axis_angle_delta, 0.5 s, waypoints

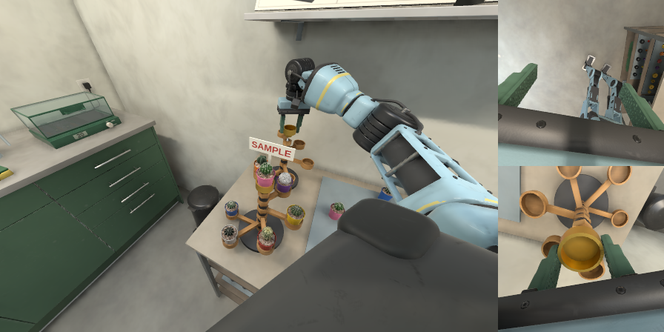R 577 -505 274, 1 -1 -100, 51 86 0, 52. L 334 396 420, 0 0 -100, 26 -97 0, 110. Base. Head -32 40. Camera 150 -45 590, 65 -41 -64, -53 -85 0

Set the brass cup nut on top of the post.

right position: 0.0 0.1 -1.6; rotation: 0.95 0.26 -0.16 0.8; gripper: 4.4
left position: 0.0 0.0 0.0
base: 0.0 0.0 0.0
head: 0.2 -0.1
